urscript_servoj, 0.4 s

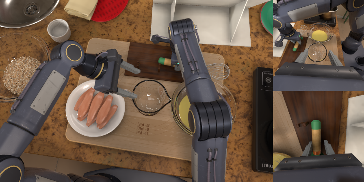R joints -30 54 -22 57 -6 78 110, 588 -72 961, 0 -8 -100, 100 -4 0, 40. L joints -9 6 2 94 28 74 96, 405 69 1156, 2 -74 -67, -100 -3 0, 70. Torso joints 470. Base. Camera 119 3 1914, 33 7 -94, 14 -99 -2
servoj([-0.5278, 0.9369, -0.3816, 1.0005, -0.1097, 1.3642, 1.9129]) # right
rq_move(163) # right
servoj([-0.1570, 0.1108, 0.0415, 1.6421, 0.4894, 1.2933, 1.6822]) # left
rq_move(92) # left
set_torso([0.470])
set_base([0.000, 0.000, 0.0000])

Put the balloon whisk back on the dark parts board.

servoj([-0.4792, 0.7896, -0.3467, 1.0091, -0.0167, 1.4046, 1.8987]) # right
rq_move(147) # right
set_base([0.000, 0.000, 0.0001])
